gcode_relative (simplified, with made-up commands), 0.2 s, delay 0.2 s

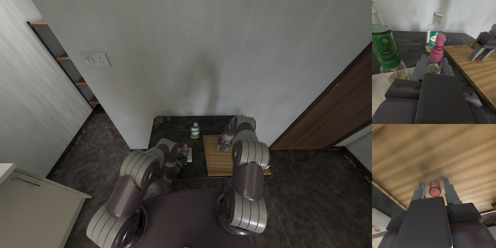R 486 -338 25, 1 0 -100, -34 -94 0, 48. L 470 -52 93, 85 -50 -18, -51 -86 0, 39. Base. Head -6 49. Camera 21 -9 888, 66 -6 -75, -10 -100 0

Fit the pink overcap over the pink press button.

T1 G91 G1 X0.0 Y0.0 Z0.0 A0.0 B0.0 C0.0 S0.0
T2 G91 G1 X0.0 Y0.0 Z0.0 A0.0 B0.0 C0.0 S28.5
